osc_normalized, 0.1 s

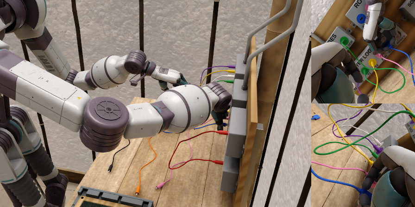R 833 32 113, 25 3 -97, 24 97 9, 3, tips 25 40 133, 27 72 135, 9 56 78. L 667 181 171, 49 15 -86, -84 33 -42, 14, tips 24 -34 133, 26 -83 135, 9 -54 93. Base. Camera 571 -1038 872, -1 85 -52, 100 2 0

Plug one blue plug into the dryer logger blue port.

[0.006, 0.000, 0.002, 0.000, -0.014, 0.001, 1.00, 0.001, 0.012, -0.006, 0.000, -0.013, -0.006, 0.000, 0.000, 0.000, 0.000, 0.000, 0.000, 0.000, 0.000, 0.000, 0.76, 0.000, 0.000, 0.000, 0.000, 0.000, 0.000, 0.000, 0.000, 0.000, 0.000, 0.000, 0.000]
